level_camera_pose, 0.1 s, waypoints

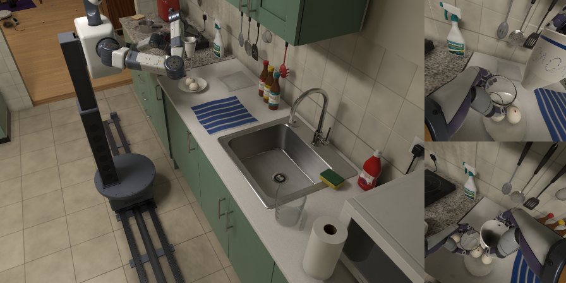R -157 880 1973, -16 95 26, 86 0 52, 69, tips 15 7 125, 21 93 128, 4 89 125, -12 88 122, -27 89 109. L -192 1029 2027, 55 62 -56, -71 -1 -70, 69, tips 14 -3 125, 20 -88 126, 4 -87 126, -13 -82 122, -27 -88 110. Base. Camera 2106, -1 65 76, 100 2 0
R461720743484595526586500552069t500500500i500500500m500500500r500500500l500500500 L452757757555562444429499430069t500500500i500500500m500500500r500500500l500500500 B500500500

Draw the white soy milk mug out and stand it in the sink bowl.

R482724726491595530596500529054t500524498i499492501m500485498 L460757763555562444429499430054t501468497i501518499m500511499r501505499l500499500
